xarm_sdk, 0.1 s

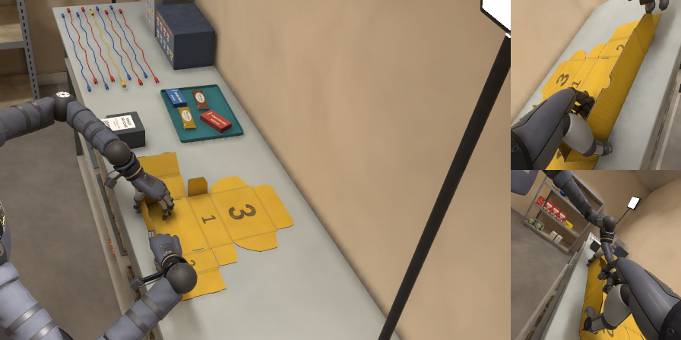R 480 -182 72, 1 49 -87, 0 87 49, 36, tips 15 12 112, 15 82 114, 6 43 74, -10 40 66, -22 40 59. L 529 38 16, 1 -1 -100, -82 58 -2, 69, tips 15 -3 125, 20 -88 125, 4 -86 124, -12 -82 122, -27 -84 109. Base. Camera 215 -1194 1260, 36 68 -64, 92 -39 10
right.set_servo_cartesian([480.0, -181.6, 72.0, 150.6, 0.3, 179.9])
right.set_gripper_position(321)
right.move_thumb(15.2, 11.6, 112.1)
right.move_index(14.7, 82.3, 113.7)
right.move_middle(5.9, 43.4, 74.1)
right.move_ring(-9.8, 40.0, 65.9)
right.move_little(-21.6, 39.5, 59.1)
left.set_servo_cartesian([529.1, 37.8, 16.0, -179.1, -0.1, -125.2])
left.set_gripper_position(612)
left.move_thumb(15.5, -3.0, 124.6)
left.move_index(20.4, -87.8, 125.0)
left.move_middle(3.6, -86.4, 124.3)
left.move_ring(-12.5, -81.7, 121.7)
left.move_little(-27.5, -84.3, 108.8)
base.move(0.0, 0.0, 0.0)

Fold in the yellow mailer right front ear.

right.set_servo_cartesian([499.8, -164.8, 61.3, 150.3, 0.2, 179.8])
right.set_gripper_position(320)
right.move_thumb(14.9, 11.6, 112.3)
right.move_index(14.6, 82.5, 113.7)
right.move_middle(5.8, 43.8, 73.9)
right.move_ring(-9.9, 40.2, 65.7)
right.move_little(-21.5, 39.5, 59.0)
left.set_servo_cartesian([526.4, 40.3, -4.5, -183.1, -0.2, -125.2])
left.set_gripper_position(600)
left.move_thumb(15.3, -3.8, 124.8)
left.move_index(21.4, -87.2, 125.8)
left.move_middle(4.0, -86.4, 125.0)
left.move_ring(-12.5, -82.1, 121.7)
left.move_little(-27.6, -84.7, 109.0)
